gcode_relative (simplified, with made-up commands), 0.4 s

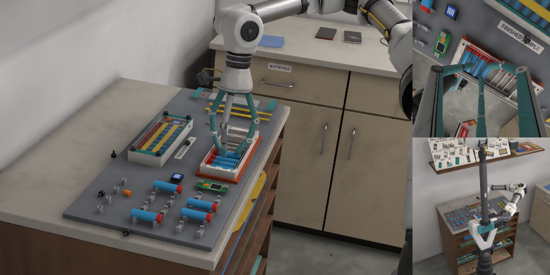R 484 -200 52, -1 14 -99, 4 -99 -14, 40, tips 0 -28 199, 22 13 199, -22 13 200. Base. Camera 109 1169 757, 27 -86 -43, -94 -33 7

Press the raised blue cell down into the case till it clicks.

G91 G1 X-0.3 Y0.3 Z-6.2 A0.0 B0.0 C0.0 S38.4
M100 (thumb) 0.0 1.2 0.0
